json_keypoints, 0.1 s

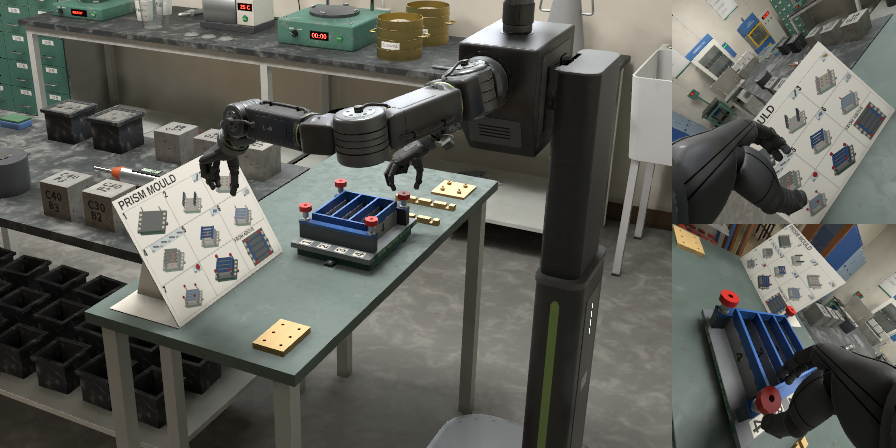R 342 -89 945, 2 0 -100, 84 54 2, 44, tips 12 11 105, 19 68 105, 6 68 105, -8 34 55, -18 32 50. L 533 406 1082, 0 -1 -100, -97 26 0, 44, tips 12 -11 104, 20 -68 105, 5 -67 105, -8 -34 56, -18 -33 50. Base. Camera -555 1891 1815, 44 -80 -41, -88 -48 -1
{"right": {"points": [340.0, -89.8, 1064.9, 315.0, -106.6, 944.4, 369.0, -71.9, 945.5], "thumb": [12.1, 11.3, 104.6], "index": [19.5, 68.0, 105.0], "middle": [5.8, 68.2, 105.5], "ring": [-8.4, 33.6, 55.1], "little": [-18.0, 32.4, 49.7]}, "left": {"points": [532.5, 406.5, 1202.3, 502.1, 414.1, 1082.1, 563.7, 397.6, 1082.4], "thumb": [12.4, -11.1, 104.5], "index": [20.1, -67.5, 105.4], "middle": [5.3, -67.4, 105.1], "ring": [-8.5, -33.6, 55.6], "little": [-18.1, -32.9, 50.0]}, "base": [0.0, 0.0, 0.000]}

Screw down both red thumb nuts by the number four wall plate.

{"right": {"points": [339.2, -89.9, 1067.5, 314.2, -106.8, 947.0, 368.4, -72.0, 948.1], "index": [19.4, 68.0, 104.9], "middle": [5.8, 68.1, 105.5], "ring": [-8.4, 33.6, 55.3], "little": [-17.8, 32.5, 49.7]}, "left": {"points": [532.8, 406.9, 1204.2, 502.3, 414.6, 1084.1, 564.0, 398.0, 1084.4], "thumb": [12.2, -11.2, 104.5], "index": [20.1, -67.7, 105.4], "middle": [5.3, -68.0, 105.0], "ring": [-8.6, -33.4, 55.2], "little": [-17.9, -32.9, 50.0]}}
